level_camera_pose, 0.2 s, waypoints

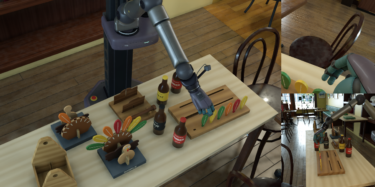R 380 1248 1082, 29 94 17, 50 0 -87, 20, tips 15 29 124, 24 64 125, 6 64 125, -10 40 66, -22 40 59. Base. Camera 1401, 4 73 68, 100 -5 0
R595812521529594517550500413020t500500500i500500500m500500500r500500500l500500500 B500500500

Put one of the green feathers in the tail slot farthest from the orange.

R596814521529594517550500413020i500501500m500501500l500500499
